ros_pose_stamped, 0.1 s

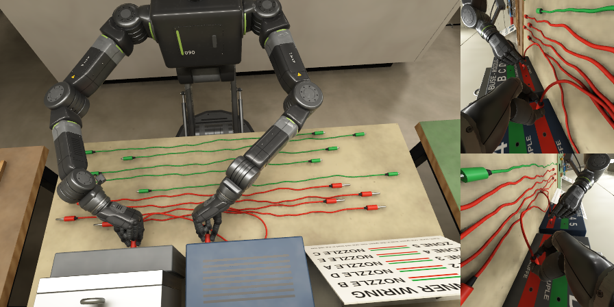R 701 -220 54, 69 3 -73, -4 100 0, 3, tips 15 35 124, 16 60 126, 6 45 62, -10 43 56, -22 42 51. L 701 -4 55, 73 -2 -69, 3 100 0, 2, tips 16 -36 125, 16 -61 126, 7 -45 63, -11 -44 55, -22 -42 51. Base. Camera 881 63 887, -47 1 -88, 6 100 -2
right_pose: {position: {x: 0.7007, y: -0.2195, z: 0.0543}, orientation: {x: -0.016, y: 0.929, z: 0.008, w: 0.370}}
right_gripper: {position: 0.0026}
right_thumb: {thumb_x: 0.0150, thumb_y: 0.0348, thumb_z: 0.1235}
right_index: {index_x: 0.0158, index_y: 0.0595, index_z: 0.1262}
right_middle: {middle_x: 0.0062, middle_y: 0.0452, middle_z: 0.0625}
right_ring: {ring_x: -0.0103, ring_y: 0.0428, ring_z: 0.0557}
right_little: {little_x: -0.0219, little_y: 0.0417, little_z: 0.0505}
left_pose: {position: {x: 0.7014, y: -0.0045, z: 0.0551}, orientation: {x: 0.012, y: 0.919, z: -0.005, w: 0.395}}
left_gripper: {position: 0.0017}
left_thumb: {thumb_x: 0.0160, thumb_y: -0.0365, thumb_z: 0.1248}
left_index: {index_x: 0.0164, index_y: -0.0612, index_z: 0.1263}
left_middle: {middle_x: 0.0068, middle_y: -0.0451, middle_z: 0.0626}
left_ring: {ring_x: -0.0106, ring_y: -0.0436, ring_z: 0.0553}
left_little: {little_x: -0.0220, little_y: -0.0421, little_z: 0.0507}
base: {forward: 0.0000, left: 0.0000, turn_left: 0.000}

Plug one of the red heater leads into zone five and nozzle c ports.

right_pose: {position: {x: 0.7106, y: -0.2200, z: 0.0537}, orientation: {x: -0.015, y: 0.928, z: 0.007, w: 0.371}}
right_gripper: {position: 0.0000}
right_thumb: {thumb_x: 0.0166, thumb_y: 0.0542, thumb_z: 0.1165}
right_index: {index_x: 0.0193, index_y: 0.0380, index_z: 0.1177}
right_middle: {middle_x: 0.0061, middle_y: 0.0453, middle_z: 0.0625}
right_ring: {ring_x: -0.0105, ring_y: 0.0431, ring_z: 0.0555}
right_little: {little_x: -0.0214, little_y: 0.0412, little_z: 0.0512}
left_pose: {position: {x: 0.7114, y: -0.0031, z: 0.0545}, orientation: {x: 0.011, y: 0.918, z: -0.005, w: 0.396}}
left_gripper: {position: 0.0000}
left_thumb: {thumb_x: 0.0191, thumb_y: -0.0600, thumb_z: 0.1148}
left_index: {index_x: 0.0194, index_y: -0.0377, index_z: 0.1163}
left_middle: {middle_x: 0.0068, middle_y: -0.0451, middle_z: 0.0628}
left_ring: {ring_x: -0.0108, ring_y: -0.0437, ring_z: 0.0548}
left_little: {little_x: -0.0214, little_y: -0.0421, little_z: 0.0511}
base: {forward: 0.0001, left: 0.0001, turn_left: 0.000}
